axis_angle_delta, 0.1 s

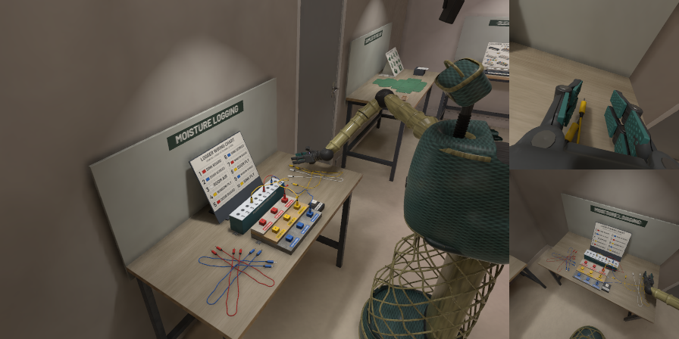R 865 -444 66, 91 -16 -39, -18 -98 0, 51. Base. Camera 299 1427 1166, 37 -77 -52, -91 -40 -5

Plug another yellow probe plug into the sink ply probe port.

position: 0.1 0.1 0.1; rotation: -0.32 -0.89 -0.32 1.0
base: 0.0 0.0 0.0
